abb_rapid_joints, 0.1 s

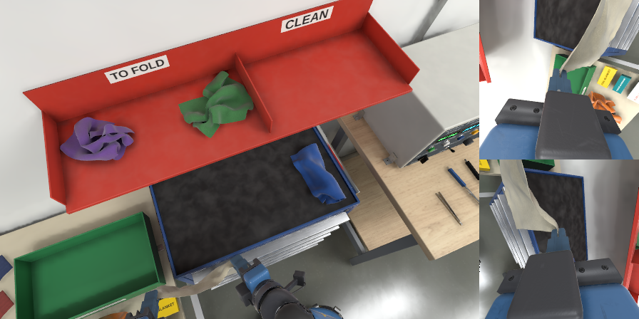R joints -52 15 117 -24 -90 -54, 477 144 243, 71 24 -67, 69 0 73, 2. L joints 37 3 135 33 -100 -112, 477 361 244, 72 -14 -68, -69 0 -73, 2. Torso joints 841. Base. Camera 390 156 991, 42 -14 -90, -37 -93 -2
T_ROB_R: MoveAbsJ [-52.0,15.2,117.5,-24.2,-89.7,-53.6], vmax, fine, tool0;
T_ROB_R: g_MoveTo 1.8;
T_ROB_L: MoveAbsJ [36.6,2.8,135.3,33.2,-100.1,-112.4], vmax, fine, tool0;
T_ROB_L: g_MoveTo 1.8;
Set_torso [840.9];
Set_base [0.0,0.0,0.0];

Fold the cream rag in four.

T_ROB_R: MoveAbsJ [-51.6,14.5,116.2,-22.9,-89.2,-52.8], vmax, fine, tool0;
T_ROB_R: g_MoveTo 0.0;
T_ROB_L: MoveAbsJ [36.1,1.8,134.0,32.1,-99.1,-113.4], vmax, fine, tool0;
T_ROB_L: g_MoveTo 0.0;
Set_base [0.1,0.0,0.0];
